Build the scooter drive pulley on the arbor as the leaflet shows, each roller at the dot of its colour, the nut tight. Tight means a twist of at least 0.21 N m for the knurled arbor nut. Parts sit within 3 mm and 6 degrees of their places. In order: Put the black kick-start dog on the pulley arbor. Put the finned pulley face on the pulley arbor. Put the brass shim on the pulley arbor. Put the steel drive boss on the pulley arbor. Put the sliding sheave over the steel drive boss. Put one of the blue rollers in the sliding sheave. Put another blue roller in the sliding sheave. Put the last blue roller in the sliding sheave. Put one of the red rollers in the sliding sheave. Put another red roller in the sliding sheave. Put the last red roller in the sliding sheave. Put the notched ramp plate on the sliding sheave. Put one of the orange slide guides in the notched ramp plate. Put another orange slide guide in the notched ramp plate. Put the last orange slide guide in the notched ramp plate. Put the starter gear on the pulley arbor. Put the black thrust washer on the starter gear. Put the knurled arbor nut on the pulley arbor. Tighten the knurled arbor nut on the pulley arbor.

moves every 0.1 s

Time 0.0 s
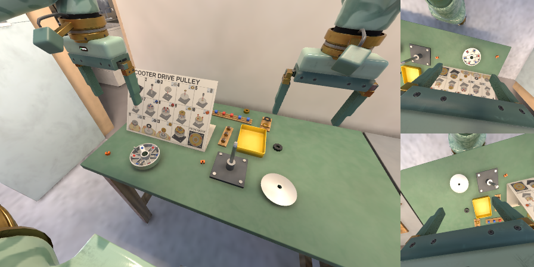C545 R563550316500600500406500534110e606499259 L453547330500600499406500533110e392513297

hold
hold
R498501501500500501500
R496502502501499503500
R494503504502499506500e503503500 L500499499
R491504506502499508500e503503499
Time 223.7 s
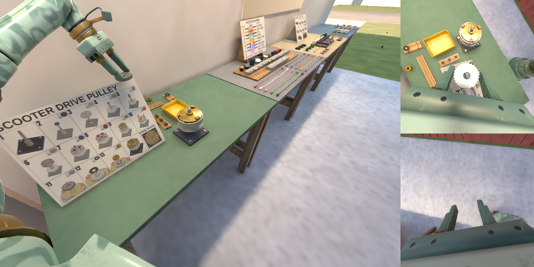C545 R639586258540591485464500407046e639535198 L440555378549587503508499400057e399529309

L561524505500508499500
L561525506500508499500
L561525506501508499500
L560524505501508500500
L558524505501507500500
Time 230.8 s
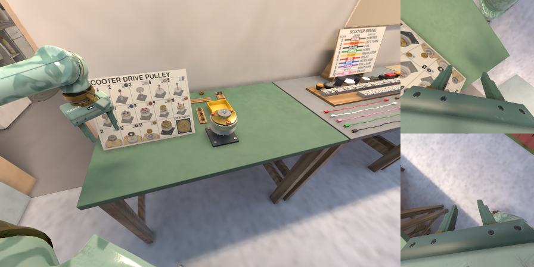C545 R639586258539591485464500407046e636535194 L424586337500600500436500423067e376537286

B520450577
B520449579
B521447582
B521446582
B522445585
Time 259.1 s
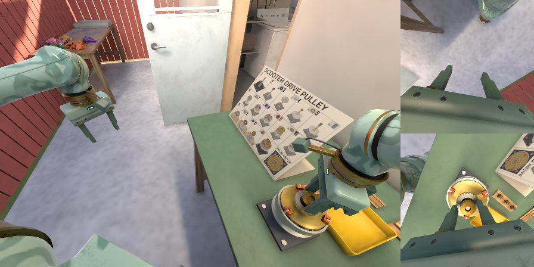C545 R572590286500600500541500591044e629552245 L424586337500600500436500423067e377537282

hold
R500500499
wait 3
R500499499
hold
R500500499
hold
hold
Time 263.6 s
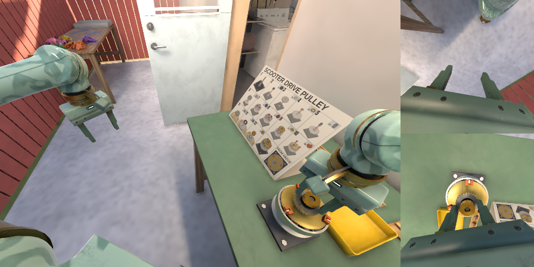C545 R572590286501600499443501582044e625511245 L424586337500600500436500423067e377537282

hold
hold
R500500499501487500500
R500500499501464500500
R500500500500447500500
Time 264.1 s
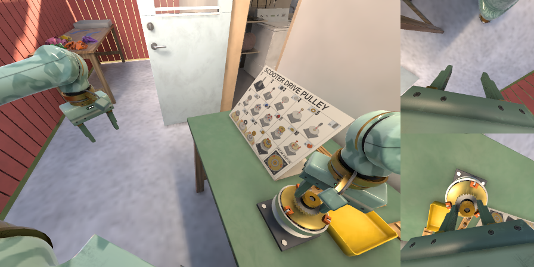C545 R572591285500600500418500557044e627514244 L424586337500600500436500423067e377537282

R500500500500443499500
R500500500500442499500
R500499500500442499500
R500499500501443499500
R500500499501443500500
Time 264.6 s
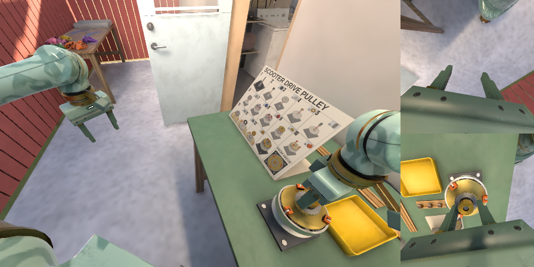C545 R571590286500600500412500452044e629522244 L424586337500600500436500423067e377537282

R500500499500443499500
R501500500500442499500
R500500500500442499500
R500500500501442499500
R500500500501443499500
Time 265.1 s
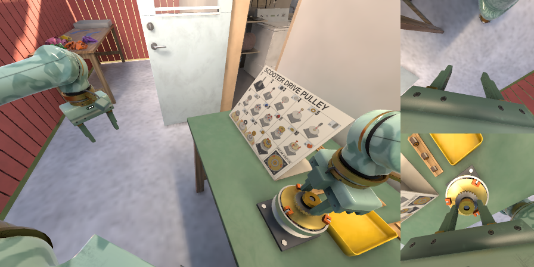C545 R572591286500600500502500400044e630530244 L424586337500600500436500423067e377537282

R500500499500443499500
R500500499500443499500
R500500500501443499500
R500500500501443499500
R501499499500442499500
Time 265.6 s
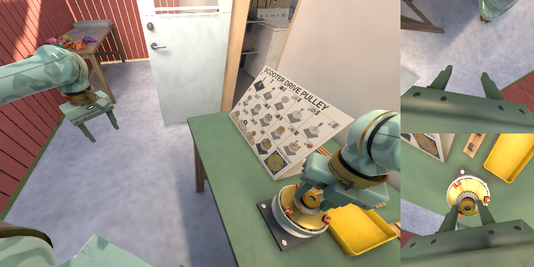C545 R572591286500600500590500456044e631538244 L424586337500600500436500423067e377537282

R501499500500443499500
R500500500501443499500
R500500500501443499500e498519500
R500500499500442499500
R500500499500442499500
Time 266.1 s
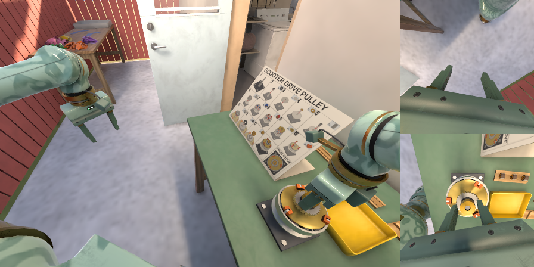C545 R572591286500600500580500560044e630547245 L424586337500600500436500423067e377537282

R500500500501443499500
R500500500501457500500
R500500499500480500500
hold
hold
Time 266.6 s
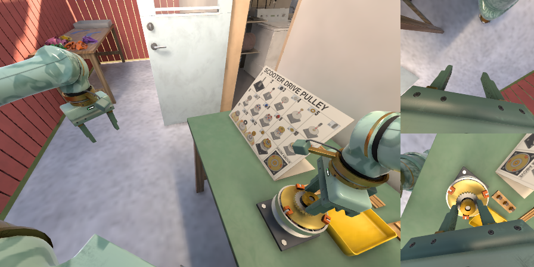C545 R572591286500600500540500591044e629552244 L424586337500600500436500423067e377537282

R500499500500500500460
R500499500500500500460
R499500499500500500467
hold
R499500499500504500500
R499500499500524500500
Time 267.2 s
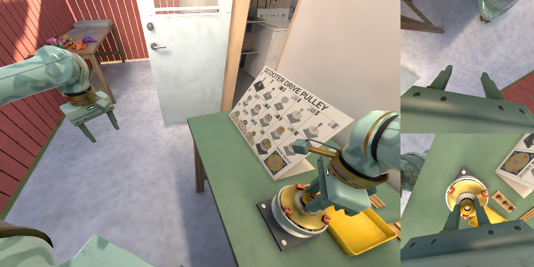C545 R572591286500600500542500591032e629551245 L424586337500600500436500423067e377537282

R499500499499546501500
R499500499499556501500
R499500499500557501500
R499500499500558502500
R499500499499558502500e502488499
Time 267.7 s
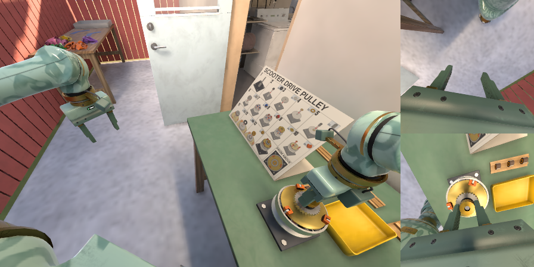C545 R572591286501600501599499514032e630543244 L424586337500600500436500423067e377537282

R499500499499557502500
R498500499499558502500
R498500499500558502500
R498500499500557502500
R498500499500557502500
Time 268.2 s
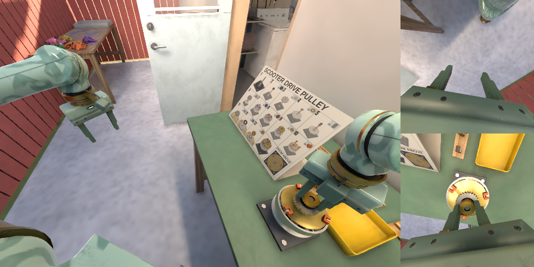C545 R572591286502600500558499418032e630534245 L424586337500600500436500423067e377537282

R498500499500558502500
R498500499501557502500
R498500499501556502500
R498500499501557502500
R498500499501558502500
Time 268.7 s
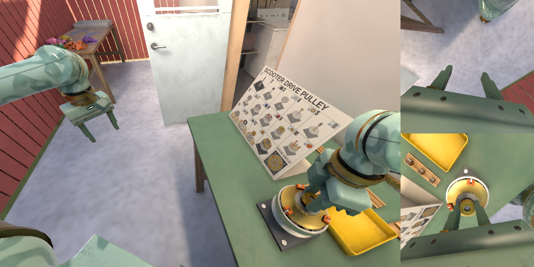C545 R572591286501600500454500411032e630527244 L424586337500600500436500423067e377537282

R498500499500558502500
R498500499500557501500
R498500499500557501500
R498500499500557502500
R498500498500557502500
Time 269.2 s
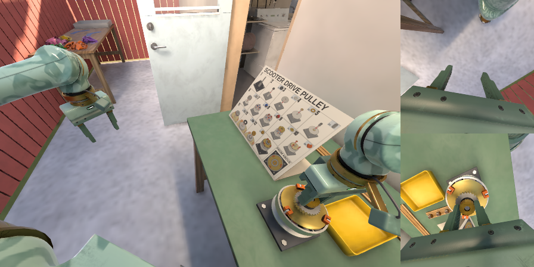C545 R572591286501600500400501501032e628519244 L424586337500600500436500423067e377537282

R498500498500557502500
R497500498500557502500
R497500498500553502500
R497500498500532502500
R497500498500511502500
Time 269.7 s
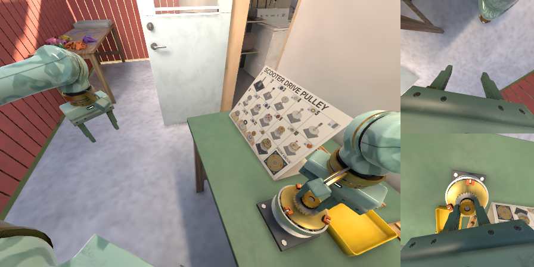C545 R572591286501600500441501581032e625511245 L424586337500600500436500423067e377537282

hold
hold
R497500498500500501512
hold
hold
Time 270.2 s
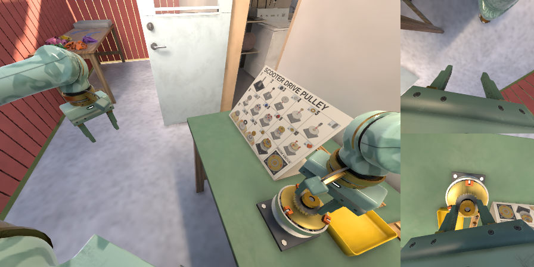C545 R572591286501600499443501582044e625511245 L424586337500600500436500423067e377537282

R500500500
R501500500501486501500
R500499500501463500500
R500499500500448499500
R500500500500444499500
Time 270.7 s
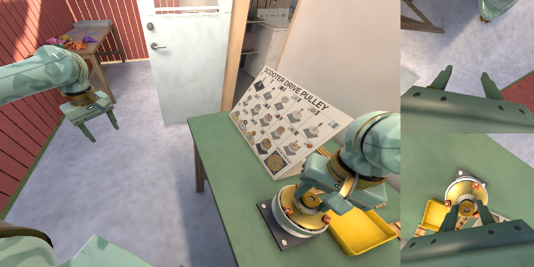C545 R572591286500600500412500547044e627515244 L424586337500600500436500423067e377537282

R500500500500442499500
R500500500500442499500
R500500500500442499500
R500500500500443500500
R501500499500443500500
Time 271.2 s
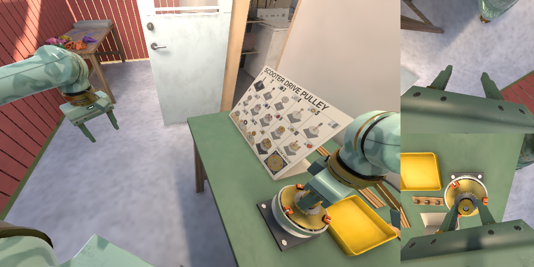C545 R572591286500600500418500443044e629523244 L424586337500600500436500423067e377537282

R501500499501443499500
R500499499501442499500
R499499500500443499500
R500500500500443499500
R500500500501443499500
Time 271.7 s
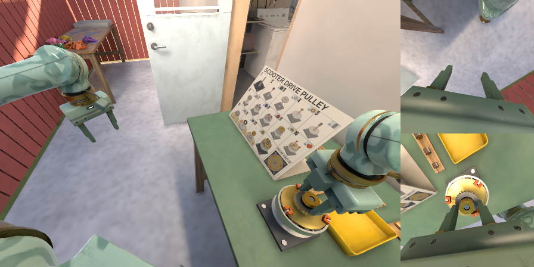C545 R572591286500600499513499401044e630531244 L424586337500600500436500423067e377537282

R500500500501442499500e501518500
R500500499501442499500
R500500499500443499500
R500500500500444499500
R500499500501443499500
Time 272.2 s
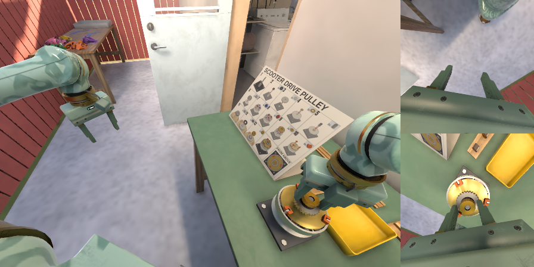C545 R572591286500600500594500466044e630540245 L424586337500600500436500423067e377537282

R500499500501443499500
R501500499500443499500
R500500499500442499500
R500500500500442499500
R500500500500443499500e497519501
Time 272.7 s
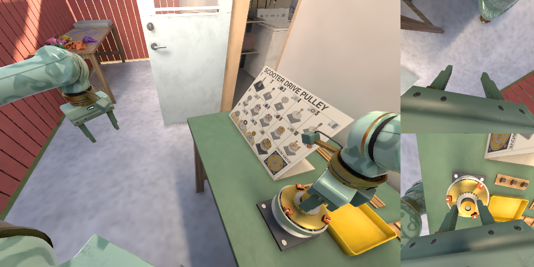C545 R572591286500600500573500569044e630548245 L424586337500600500436500423067e377537282

R500500500500457500500
R500500499500479500500
hold
hold
R500500500
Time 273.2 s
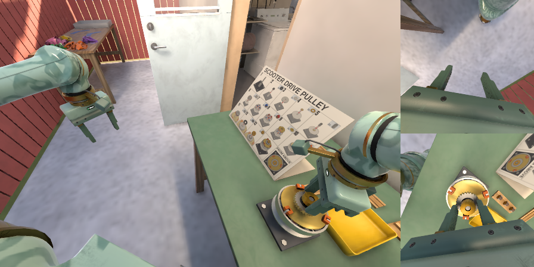C545 R572591286500600500540500592044e629552245 L424586337500600500436500423067e377537282

R500500500500501500460
R500500500500500500460
R500499500500500500460
R500499499500500500490
R499499499500513500490
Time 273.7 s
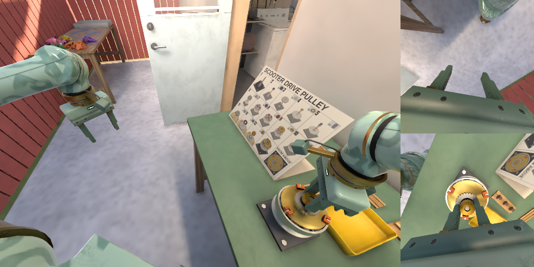C545 R572591286500600500543500590032e629552245 L424586337500600500436500423067e377537282

R499499499500536501490
R499499499500552501500
R499500499500558501500
R499500499500558501500
R499500499499558502500
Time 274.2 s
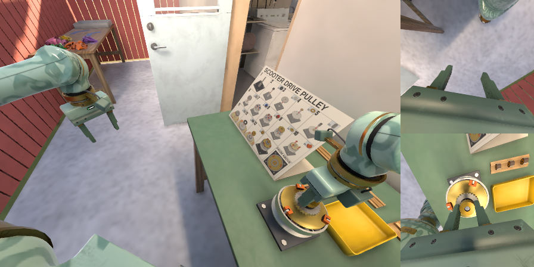C545 R572591286501600500599499514032e630544245 L424586337500600500436500423067e377537282

R499500499499558502500
R498500499500558502500
R498500499500558502500
R498500499500557502500
R498500499500557503500
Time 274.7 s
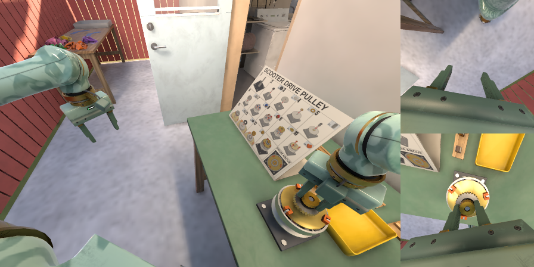C545 R572591286502600500558499418032e630535245 L424586337500600500436500423067e377537282

R498500499500557503500
R498500499500557502500
R498500499500557502500
R498500499501557502500
R498500499501557502500
